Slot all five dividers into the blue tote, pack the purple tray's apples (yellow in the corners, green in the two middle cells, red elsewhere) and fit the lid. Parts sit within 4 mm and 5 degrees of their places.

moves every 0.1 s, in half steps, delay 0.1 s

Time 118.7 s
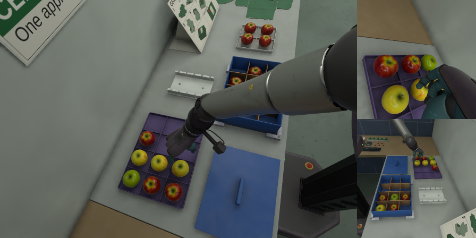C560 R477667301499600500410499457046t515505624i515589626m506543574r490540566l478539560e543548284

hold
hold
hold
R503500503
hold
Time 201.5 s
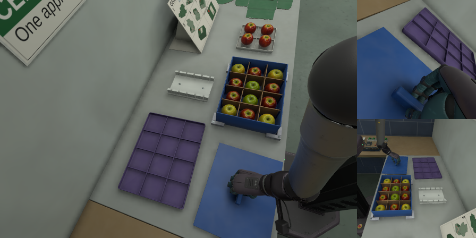C560 R527686277499600501404499528011t516532624i521559625m505557625r488556622l473554609e542549285

R503452503
R501416501
R504388504
R507372515
R515370537
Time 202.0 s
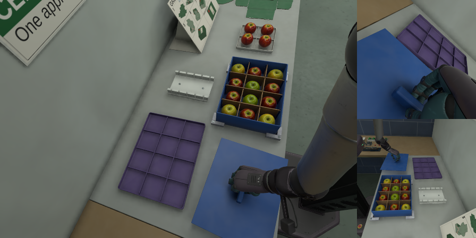C560 R527673277499600501404498528011t516532624i521559625m505557625r488555622l473554609e548538287

R524396573
R531430606
R538466630
R540488639
R544500641
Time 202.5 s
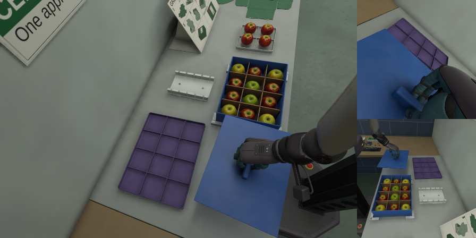C560 R531657294499600501404499528011t516532624i521559625m505557625r488555622l473554609e563519299

R544504641
R546506639t499517495r500498499
R544504641
R544504641
R543504642
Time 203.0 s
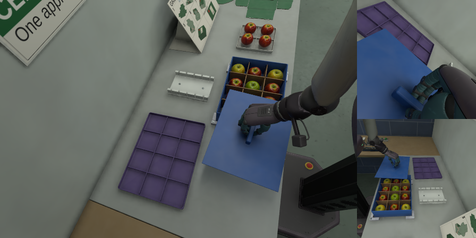C560 R540658326499600500404499528011t516532625i521559625m505557625r488555622l473554609e567519328

R543504642
R543504642
R544504641
R544504641
R544504641
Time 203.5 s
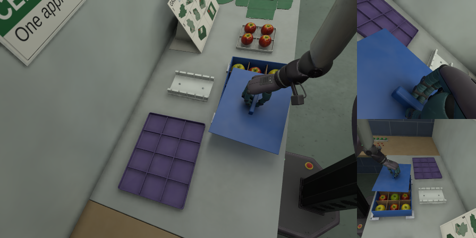C560 R547659352498600500404498528011t516532625i521559625m505557625r487555622l473554609e578520346

R543506637
R535510613
R527516582
R515512545t498518494r500499500
R509506520501502501500
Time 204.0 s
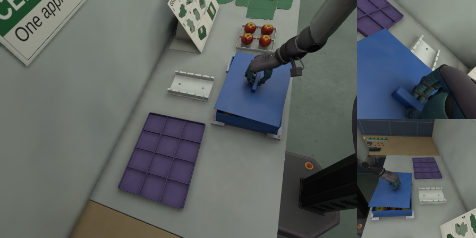C560 R554662377499600500404499528011t516532625i521559625m505557625r487555622l473554609e593524362

hold
hold
R500498497500500500500
hold
hold
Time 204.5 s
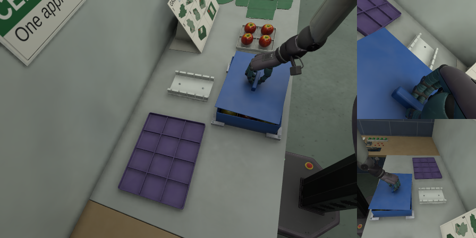C560 R555662378498600500404498529011t515532625i521559625m505557625r487556622l473554609e593525362

hold
hold
hold
R503496497
R501496496
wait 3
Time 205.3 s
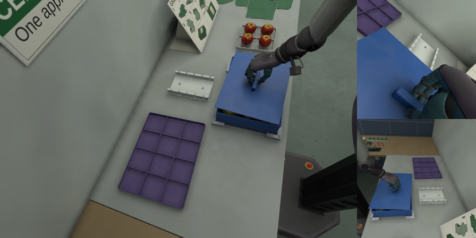C560 R554662378498600500404498529011t515532625i521559625m505557625r487556622l473554609e593525362

hold
R501504499500494500500
R501510499500488500500
R500516497499488501500
R500518497499490501500
R501520499
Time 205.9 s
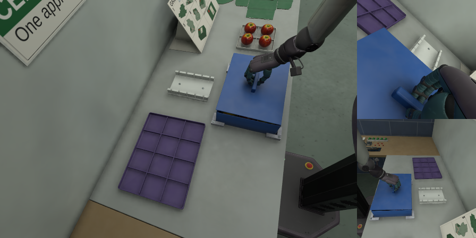C560 R554665377498600500403498523011t515532625i521559625m505557625r487556622l473554609e593527365

R501520499500498500500
R503514497
R501506499
hold
hold
R501504499t499509497i500495498m500497499
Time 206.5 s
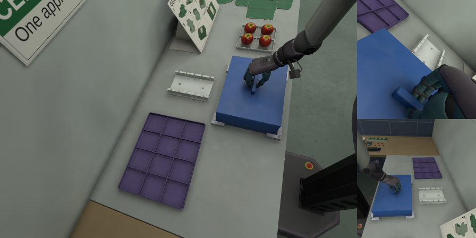C560 R554667377498600500403498522011t515532624i521559625m504557625r487556622l473554609e592529366

Rt499500500i500499500m500499500r500499500
Rt500498500i500502500m500502500r500502500l500502500
Rt500496500i500505500m500505500r500504500l500505500
R504500499t500491500i500511500m500509500r500511499l500516500
R504494499t500478499i500520500m500520500r500523500l500525500
R504476499t500477499i500516500l500520500
R501452499t500485499m500512500r500513500l500513499
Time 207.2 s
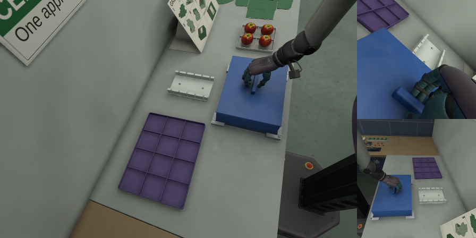C560 R554667377498600500403498522033t515522625i521571625m504568626r487568622l472570610e592529367

R503422497t500499500
R508402491t500505501
R518386481
R528384471
R529400470
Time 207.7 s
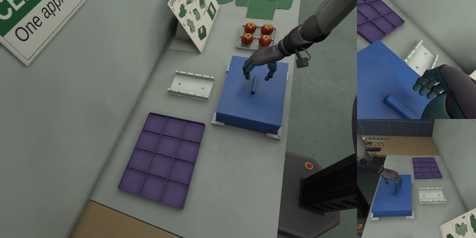C560 R555653377498600500403498522053t515512624i521580625m504580626r487581622l472583609e600517357

R525424474
R518456484
hold
hold
R501498499
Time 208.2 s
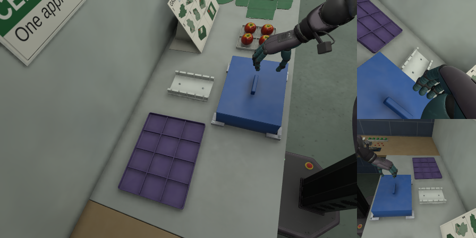C560 R560638372498600500403498523052t515513625i521580625m504580626r487581622l472583609e609506341

hold
hold
hold
hold
hold
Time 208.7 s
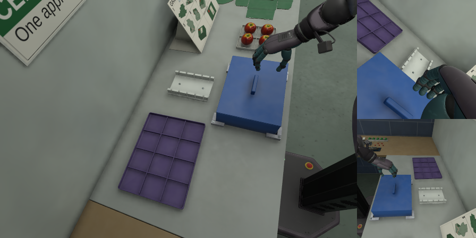C560 R560638372498600500403498522052t515513625i521580625m504580626r487581622l472583609e609506341

hold
hold
hold
hold
hold
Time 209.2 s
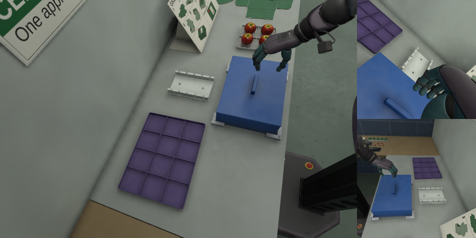C560 R560638372498600500403498522052t515513625i521580625m504580626r487581622l472583609e609506341

done
